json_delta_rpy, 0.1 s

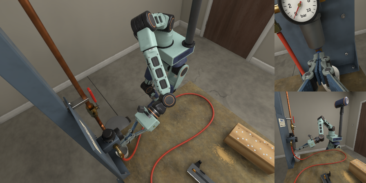R 656 420 140, 94 1 -34, 1 -100 0, 0. Camera 705 689 851, -30 -52 -80, -80 60 -9

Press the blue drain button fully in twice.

{"arm": {"position": {"x": 2.4, "y": 0.2, "z": -0.4}}}
